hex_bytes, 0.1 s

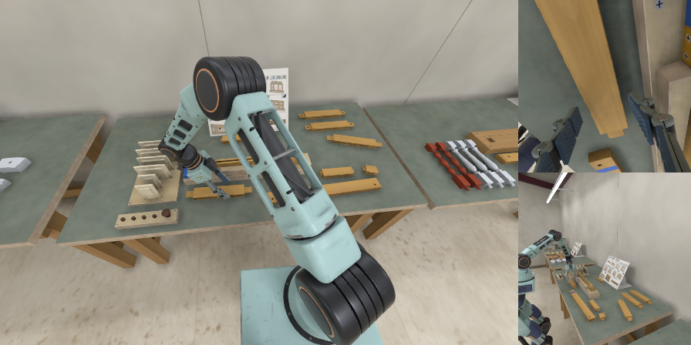R -139 680 447, 43 90 4, -8 -1 100, 66. Base. Camera 727, 0 79 61, 100 0 0

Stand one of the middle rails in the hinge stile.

81880383580080080085E800800800
